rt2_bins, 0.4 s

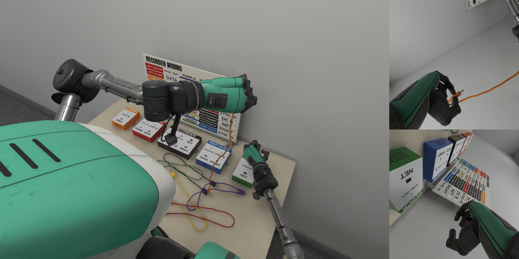R 654 -135 188, 98 -12 -17, 12 99 1, 11, tips 18 29 106, 18 66 108, 6 44 74, -10 40 66, -21 39 60. L 421 -85 608, 98 2 -19, -2 100 1, 0, tips 18 -35 107, 19 -55 108, 7 -45 63, -10 -43 56, -22 -42 50. Base. Camera -21 -220 917, 61 37 -70, 51 -86 -1

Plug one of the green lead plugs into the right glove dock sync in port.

0 128 128 128 128 128 128 226 128 128 128 128 128 128 128 128 128 128 128 128 128 128 128 128 128 170 128 128 128 255 128 126 126 128 130 127 128 128 128 128 128 128 128 128 128 128 128 128
